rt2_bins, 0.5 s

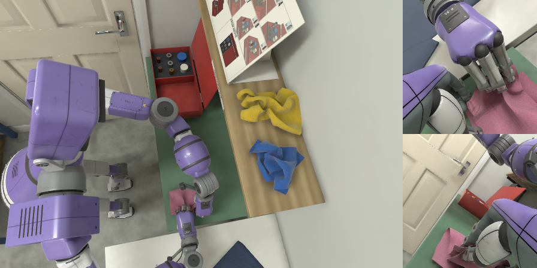R 398 -192 45, -1 50 -87, -2 87 50, 0, tips 13 41 124, 21 48 125, 2 49 127, -11 42 119. L 475 -167 54, -1 30 -95, -2 95 30, 32, tips 15 -23 124, 21 -71 125, 4 -71 125, -12 -71 121. Base. Camera 364 -247 1113, 15 34 -93, 98 -15 11

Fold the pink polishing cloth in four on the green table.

0 126 127 125 134 128 127 255 128 128 128 128 128 128 128 128 128 128 128 128 128 135 156 109 127 129 169 128 128 128 128 128 128 128 128 128 128 128 128 128 128 128
